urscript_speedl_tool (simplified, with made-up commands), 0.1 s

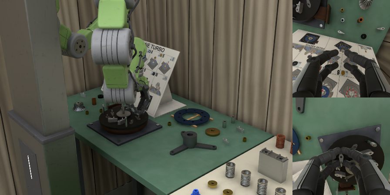R -54 687 1464, 2 100 2, -87 2 -49, 0, tips 18 -7 146, 18 6 146, -18 9 147, -18 -9 147. L -123 587 1762, 0 100 0, -77 0 64, 13, tips 18 14 147, 18 -15 147, -18 -14 146, -18 14 147. Base. Camera 773, -1 40 92, 100 3 0

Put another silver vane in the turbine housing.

right: speedl(in_tool([-0.002, -0.007, 0.016, 0.00, 0.00, 0.00]), a=5)
right: rq_move(255)
right: set_thumb([0.000, 0.000, 0.000])
right: set_index([0.000, 0.000, 0.000])
right: set_middle([0.000, 0.000, 0.000])
right: set_ring([0.000, 0.000, 0.000])
left: speedl(in_tool([0.000, 0.000, 0.000, 0.00, 0.00, 0.00]), a=5)
left: rq_move(229)
left: set_thumb([0.000, 0.000, 0.000])
left: set_index([0.000, 0.000, 0.000])
left: set_middle([0.000, 0.000, 0.000])
left: set_ring([0.000, 0.000, 0.000])
set_base([0.000, 0.000, 0.00])
